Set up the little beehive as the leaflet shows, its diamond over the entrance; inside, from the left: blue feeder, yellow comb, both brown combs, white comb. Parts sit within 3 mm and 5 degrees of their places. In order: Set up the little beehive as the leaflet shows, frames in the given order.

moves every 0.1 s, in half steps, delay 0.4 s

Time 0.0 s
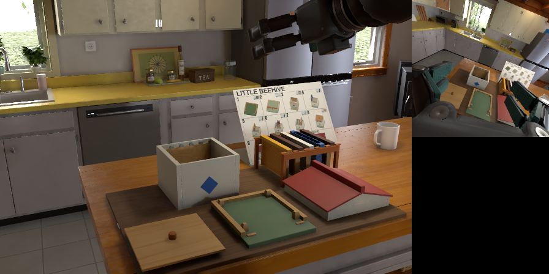C518 R530517429457535583588496547112e657452426

hold
B505500503
B517500512
B531501523
R494506512 B543501531
B551502535
B552502537
R498498496 B547501533
B539501527
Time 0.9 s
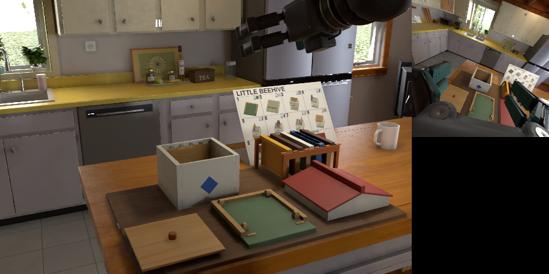C518 R521517435452535580585496553112e647452441

B525501518
R503498495
hold
hold
hold
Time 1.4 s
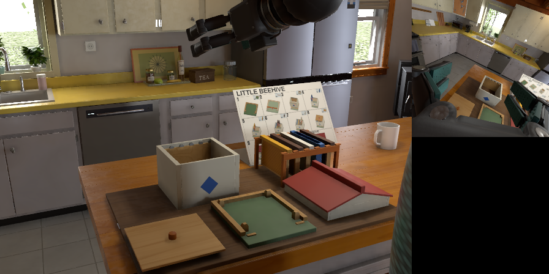C518 R501518446443535574578496562112e626452465

R495504506
hold
hold
hold
hold
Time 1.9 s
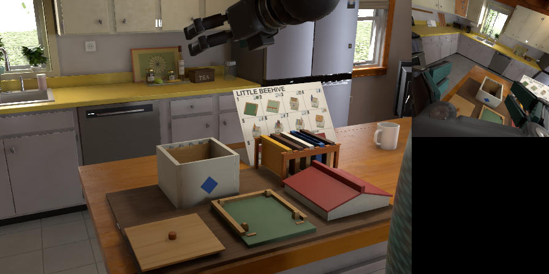C518 R501518446443535574578496562112e626452466

hold
R513510519500496497460
R532518538499490492460
R550528561497484488460
R557536574496480485460
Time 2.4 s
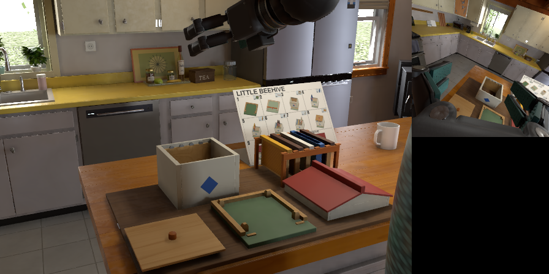C518 R501517446443535574578496562112e626452465

R560538578496480485460
R561538576496480485466
R560538574496478485500
R561538576496478482500
R561540579496480482500
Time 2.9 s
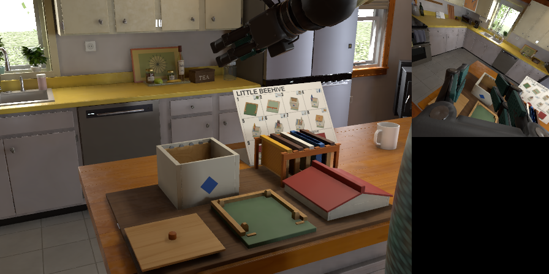C518 R514526462437543565568489573042e650463480

R560540578496480485500
R559538575496480485500
R561536576497480483500e597562506
R561538579497480483500
R560540578495480484500
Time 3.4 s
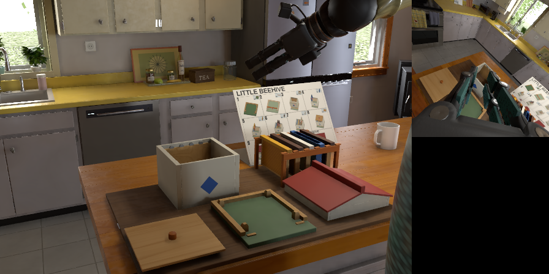C518 R531537483433555550549483585024e682480489

R560538578496480482500
R559538575497480483500
R559538575497478483500e553556499
R561538579497478483500e546558501
R561540579497480483500e538554503
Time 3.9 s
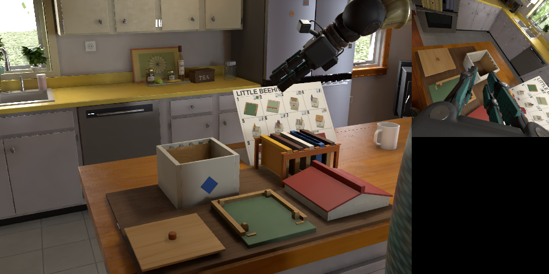C518 R548548505434567534529481594024e705496489

R560540578497480483500
R558538577497480483500
R558538577497480483500
R561540579499480482500
R562540578499480482500
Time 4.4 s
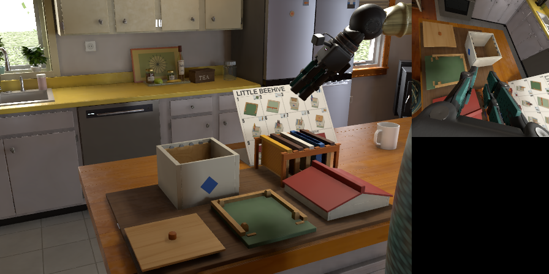C518 R565559526440578518506482598024e717511489

R561538576497480483500
R560538578497480483500
R558538577497480483500
R558540577497480480500
R561540576499480482500
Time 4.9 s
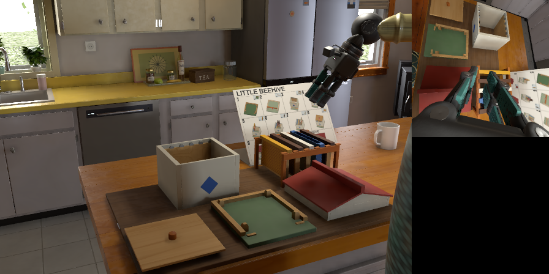C518 R583570547450586505484486598024e719519491

R556542573497480483500
R551548566499482484500
R544554559499486484500
R535562550499488487500
R529570541500488490500
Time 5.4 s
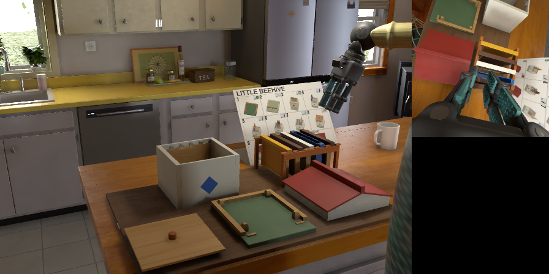C518 R599581568463593492463493593024e714523496

R522578531501492491500
R515582523502494494500
R507584515501496496500
R501578506
R499560502501500498500
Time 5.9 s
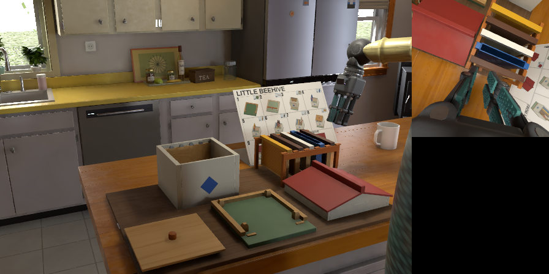C518 R610599581474596487452499588024e707529502

R498538499
R497516498
hold
hold
R500498497
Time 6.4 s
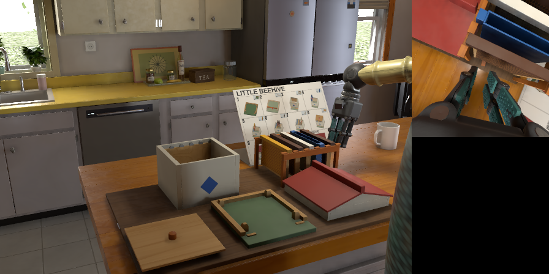C518 R611617583476596486450500587024e704535504

hold
hold
hold
hold
hold
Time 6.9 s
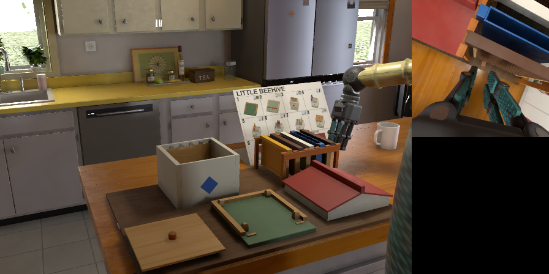C518 R611618583476596486450500587024e704536504

R498498499
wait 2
R492522497
R485548497500498500500
R482564497
R482568497
R486556495498500499500
R489540495
R491528496
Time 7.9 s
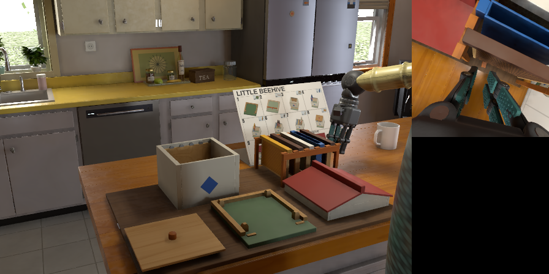C518 R609625583476596486449500586024e701539506

R495524496
R497512498
hold
hold
hold
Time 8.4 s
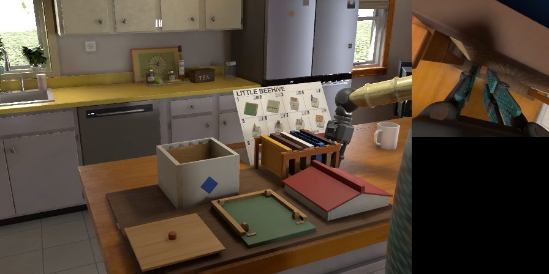C518 R606638582477596485449501586024e698544508

hold
R500500500500500500485
hold
hold
hold
R502498501
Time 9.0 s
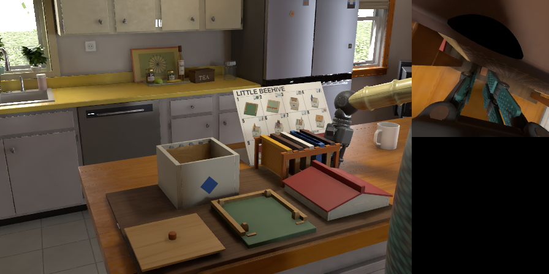C518 R605639581477596485449501586024e698544508

R516498509500500500496
R531498518
R546498526
R550498529
R550498529
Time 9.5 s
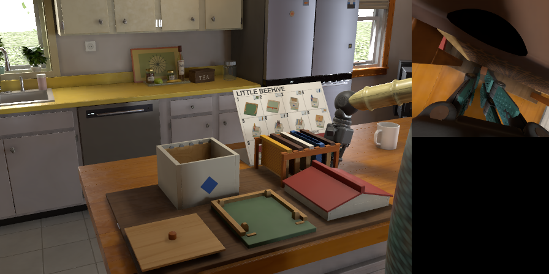C518 R606639582477596485449501586012e698544508

R547498527
R536500521
R524500515501500498500
R511498505
hold
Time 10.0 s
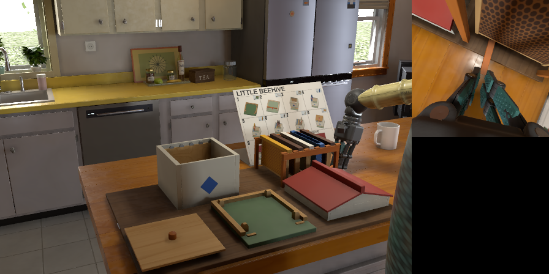C518 R619638590476596485449501586012e702546507

R498498499
hold
hold
R497498498
R494496495
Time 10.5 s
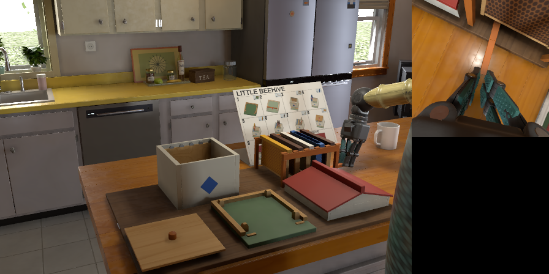C518 R624638592477596485449501586012e702546506

R490498493
R489500492
hold
R497500498
hold
hold
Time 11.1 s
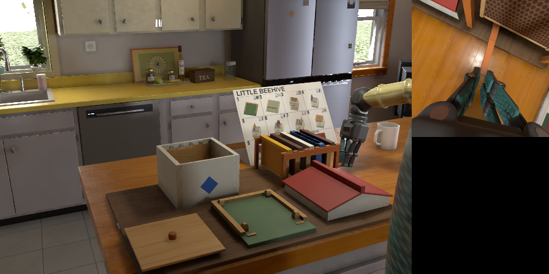C518 R623638592477596485449501586012e702546506

R498498499500500500516
hold
hold
hold
hold
